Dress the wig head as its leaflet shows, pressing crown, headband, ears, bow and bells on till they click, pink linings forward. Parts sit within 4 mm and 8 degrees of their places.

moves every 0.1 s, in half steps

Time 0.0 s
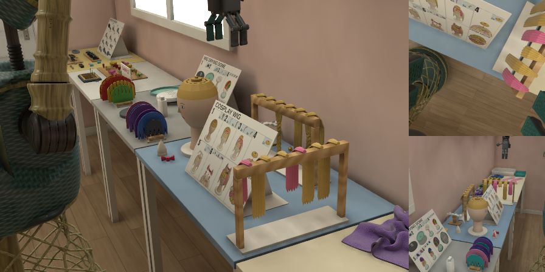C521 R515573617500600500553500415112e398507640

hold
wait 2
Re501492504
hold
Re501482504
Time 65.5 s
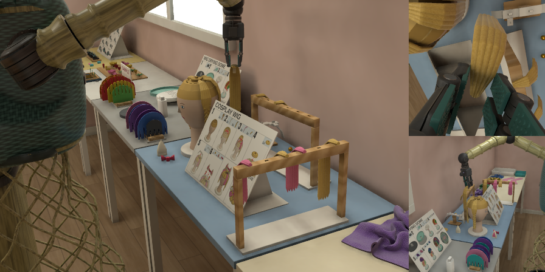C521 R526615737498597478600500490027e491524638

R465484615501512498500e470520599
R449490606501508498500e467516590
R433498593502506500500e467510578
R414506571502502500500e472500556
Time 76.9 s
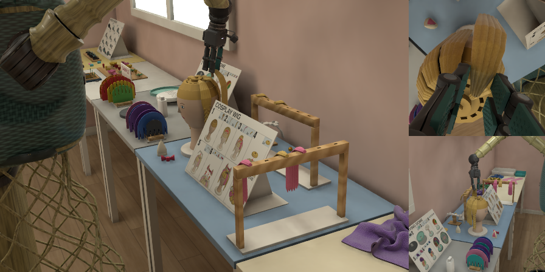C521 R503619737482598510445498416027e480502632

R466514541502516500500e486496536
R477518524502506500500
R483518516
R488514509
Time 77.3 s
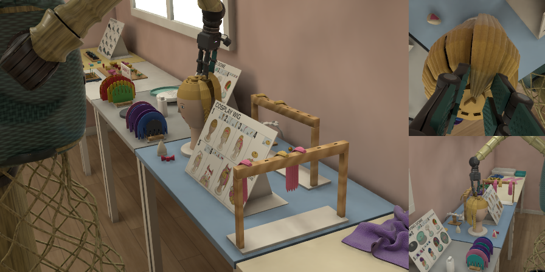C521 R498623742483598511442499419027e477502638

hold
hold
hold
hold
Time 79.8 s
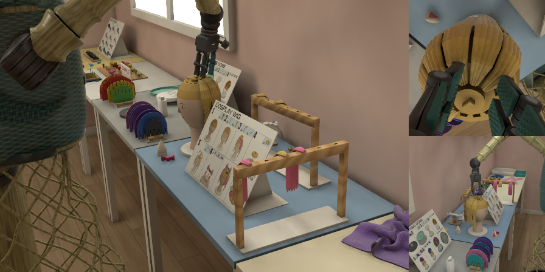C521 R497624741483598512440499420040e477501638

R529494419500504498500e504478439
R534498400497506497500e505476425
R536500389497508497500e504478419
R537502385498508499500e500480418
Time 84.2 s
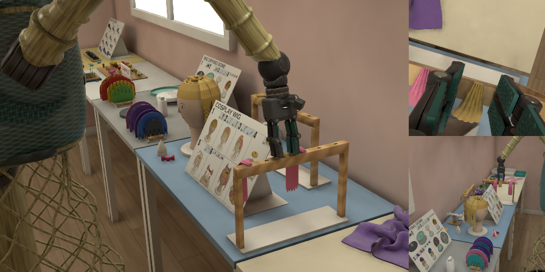C521 R552642577510597478409500458040e472493570

R499500502500500500460
hold
hold
hold
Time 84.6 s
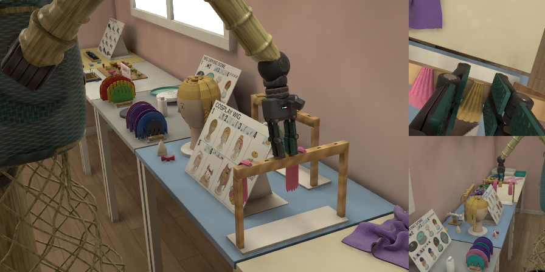C521 R552642577510597478409500458027e472493571

hold
hold
R500476500e487490487
R499458502e478480483
R494456510500498500500e477478491
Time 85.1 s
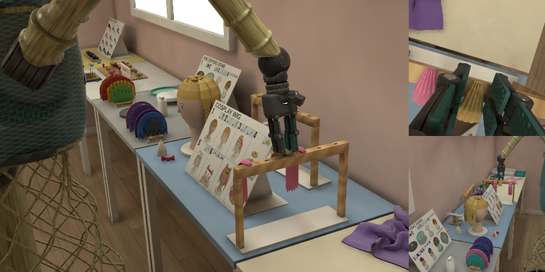C521 R552638577510597478409500458027e470491568

R490466521500492500500e480478501
R478474548500484500500e480476513
R466480576500476500500e479472525
R454482595500468500500e479470536
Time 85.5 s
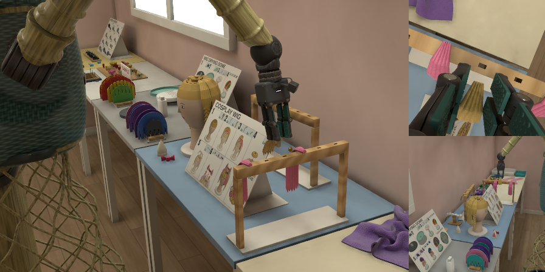C521 R548632586513597479414500448027e466486571

R447482607500462500500e478470538
R444484612500460500500e480472537
R444488612500460502500e484476537
R446488611502460501500e486480536
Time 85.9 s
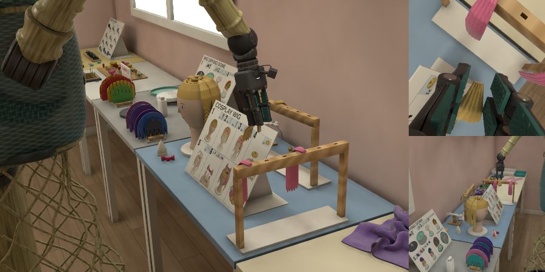C521 R536628610518597483433500426027e461479581

R446490613502460501500e487484534
R447488615502458501500e490486535
R447488615502458501500e491490531
R447488615502454501500e495494524
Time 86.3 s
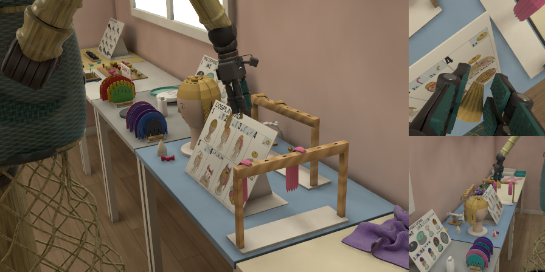C521 R525626635522597490459500409027e458475590

R446490613502450501500e500500516
R446488613503450503500e506502515
R446488613501452504500e510506516
R446488613501450504500e516510517
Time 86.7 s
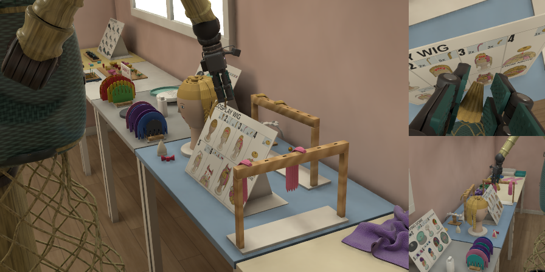C521 R513624659522597498494499400027e459475596

R447490615503448503500e521516518
R447490615502450501500e522518524
R448492613502454501500e523520530
R448490613502456501500e525522535
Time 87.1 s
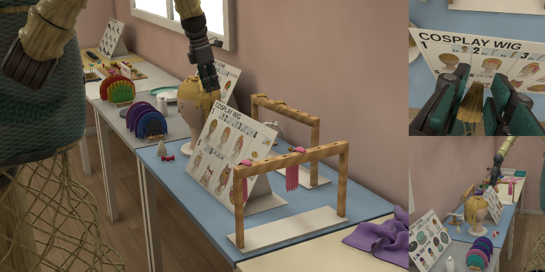C521 R502622684520598506531499405027e462478603

R448490615502456501500e524524542
R448492615500458502500e523526548
R449492617502458501500e524530552
R449492617502458501500e525532554
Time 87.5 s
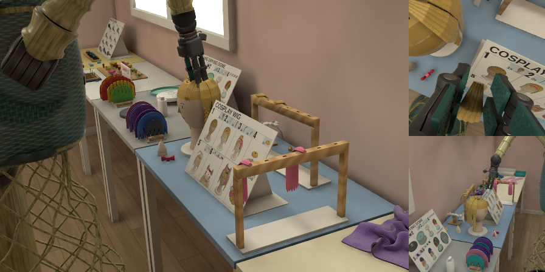C521 R491620709516598512559500419027e467483614

R450492614502460500500e525534556
R456496605502464500500e523536556
R465500590502470501500e520534551
R480504566502480501500e515528540
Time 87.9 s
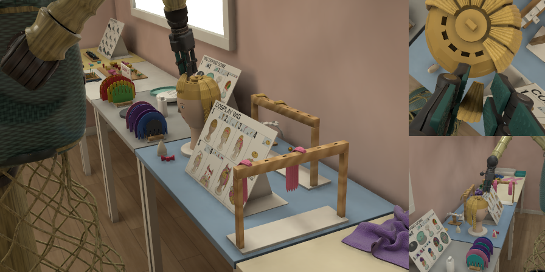C521 R481619731512598516579500438027e471490626

R496510544502490500500e513524530
R507516529502496500500e512522524
R511520520
R509514510500500500500
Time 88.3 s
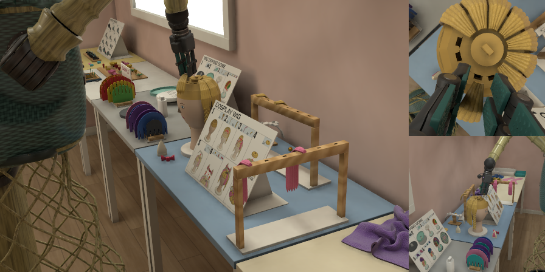C521 R482622739511598517582501442027e474495632

hold
hold
hold
hold
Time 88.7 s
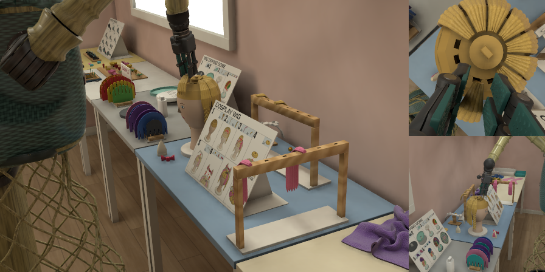C521 R482623739511598517582500442027e474495633

R500500502
hold
R502500500
hold
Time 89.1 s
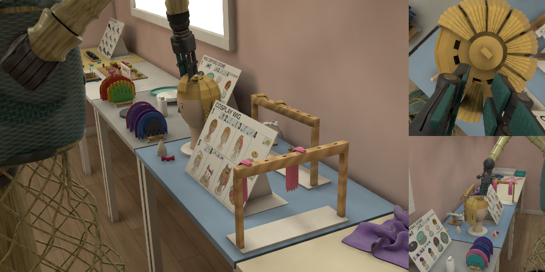C521 R482623739511598516582500442027e474495633

hold
hold
R499500502
R501500506
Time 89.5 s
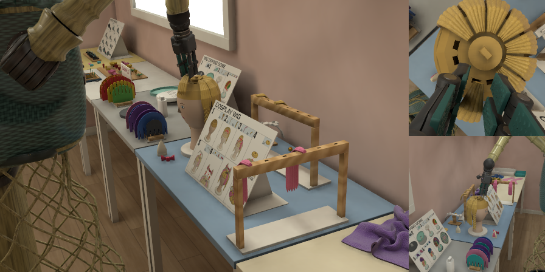C521 R483623739511598517582500442027e474495633

R504502509501500498500
R504502509
R504504507501500498500
R503508503
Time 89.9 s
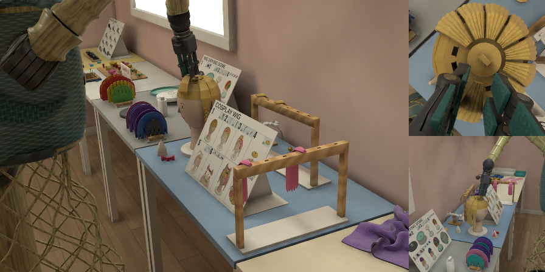C521 R483624741513598517582500442027e474496634

R502510501
R500510500
R500510500
R500512502
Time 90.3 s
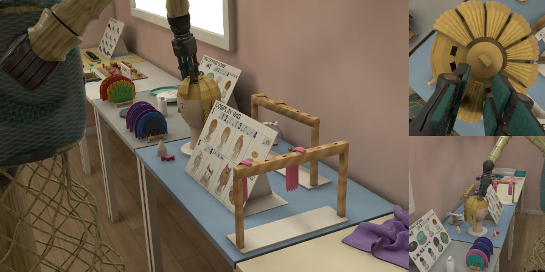C521 R483626741513598517582500442027e474496636

R500512502
R500512502
R500512502
R500512502500498500510
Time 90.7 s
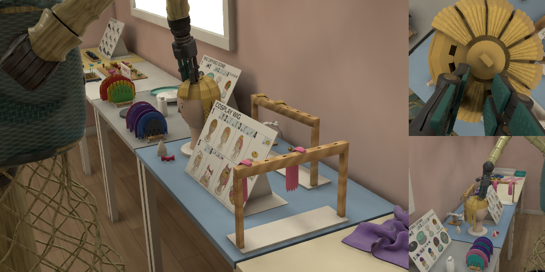C521 R483629741513598517582500442027e474497637

R500508502500498500507
hold
hold
hold
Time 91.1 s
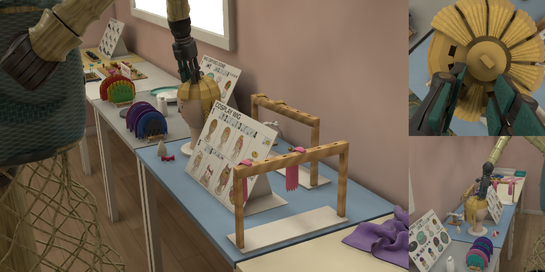C521 R484630741512598517582500443034e474498638

hold
hold
R500486500e504498489
R503472497500502500506e502492481
R512474479500508500500e498484474
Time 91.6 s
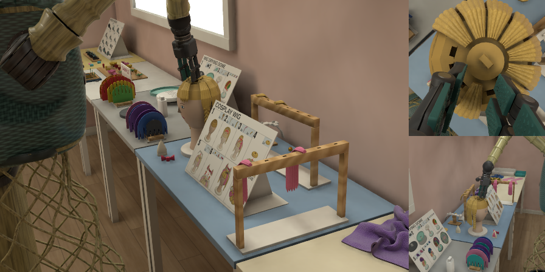C521 R484627741513598517582500442040e475497636

R523486456500514500500e494480466
R533492437500520500500e492476459
R538496425500526500500e491476453
R547496411500532500500e488472447
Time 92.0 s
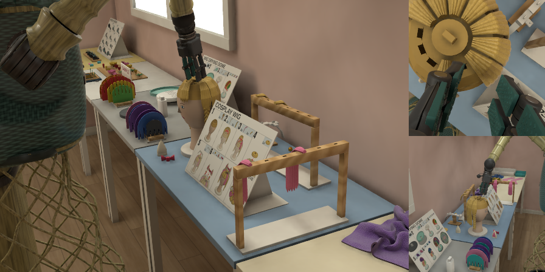C521 R490624728515598516572500431040e473492627

R551500402500536500500e487472445
R554500395500536500500e485472444
R557502390498538500500e485476444
R557500390498540500500e486478448
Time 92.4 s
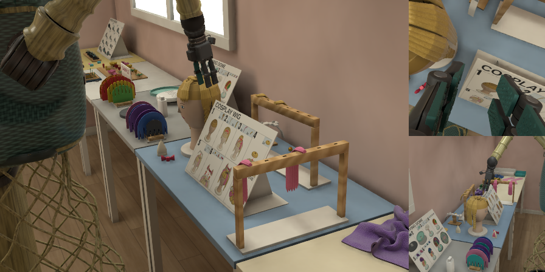C521 R502625706519598512551501414040e470486614

R557502392498540500500e486480450
R557502390498540500500e485482452
R557502390498542499500e486486456
R557502392498544499500e487486462
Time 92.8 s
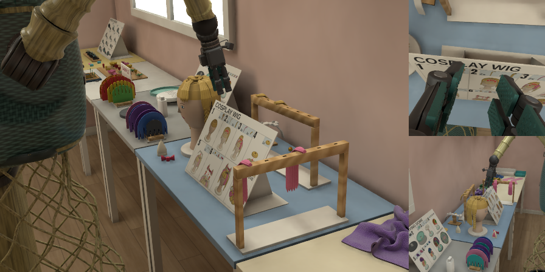C521 R513625685521598506526501404040e467482603

R557504390498546499500e488488468
R559504392500548498500e489490472
R558506394500548498500e491494478
R557506392498550499500e494498481
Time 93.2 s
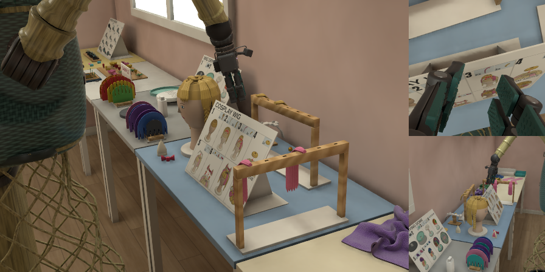C521 R526626658522597498487501401040e465481595

R557506392498550499500e498500484
R559506392498550499500e503504479
R560508394498546499500e508510473
R559508392498542499500e510514471
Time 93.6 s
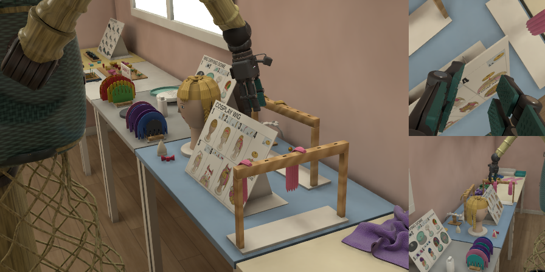C521 R539628634521597490452501412040e466482588

R559508392498540499500e511516469
R557508392498540500500e515520468
R557508392498540500500e517522467
R557508392498540499500e517524467
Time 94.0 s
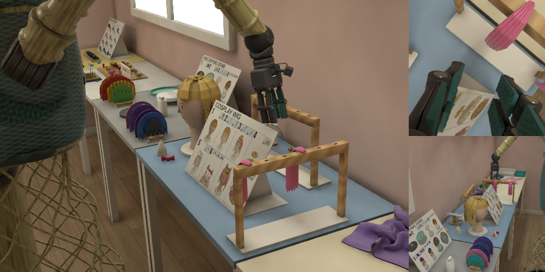C521 R551629610516597483428500430040e469487580

R556510395498538499500e519528469
R555512399498538499500e520532471
R549512411500534498500e521530477
R536514434500524500500e517526486
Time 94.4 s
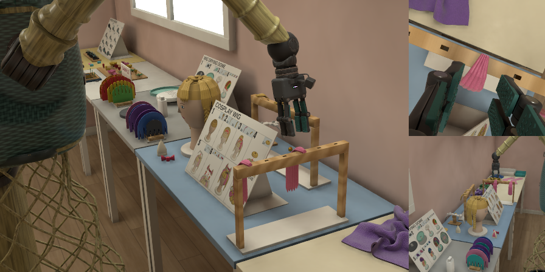C521 R563632588511597479412500453040e473493572

R522512460498514500500e513518495
R509506484498506499500
R501500496
hold
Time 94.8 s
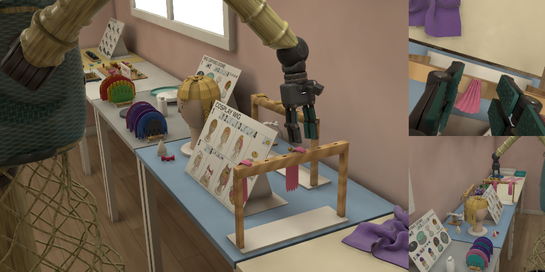C521 R565634582510597478409500459040e475496571

R499498502
hold
hold
hold
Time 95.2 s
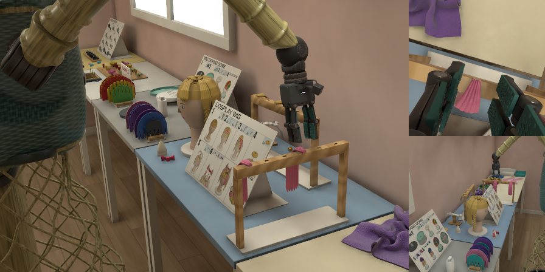C521 R565634583510597478409500459040e475496571

hold
hold
R498514500
R498530500
R498536500
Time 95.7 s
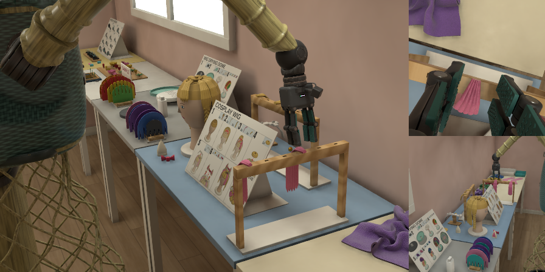C521 R565637582510597478409500459040e476497572

R500528502
R499518502
R499508502
hold
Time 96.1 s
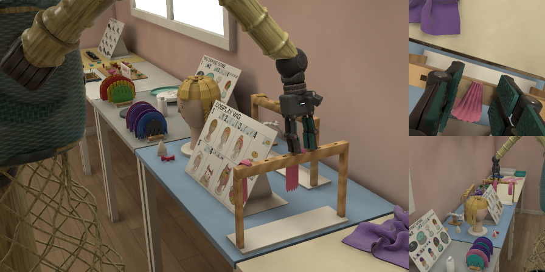C521 R565642583510597478409500459040e479499574

hold
R500498500500500500460
hold
hold
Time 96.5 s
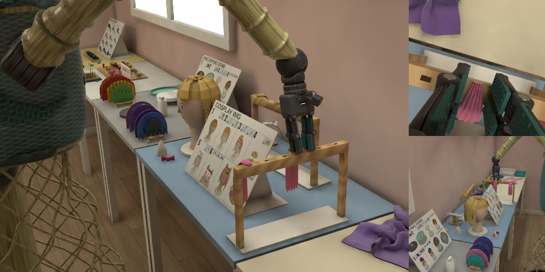C521 R565641583510597478409500459027e479499574

hold
hold
hold
R499478502e491490488
R499456502e480480484
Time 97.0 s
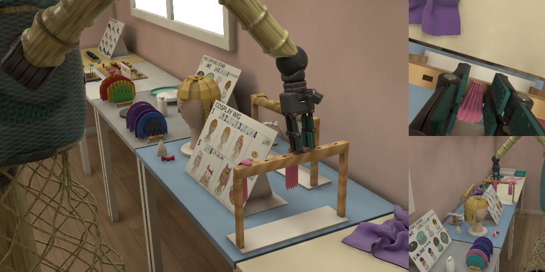C521 R565639583510597478409500459027e478499573

R489446507500494500500
R479446515500488500500
R461440534500472500500
R442436552500458500500e441448477
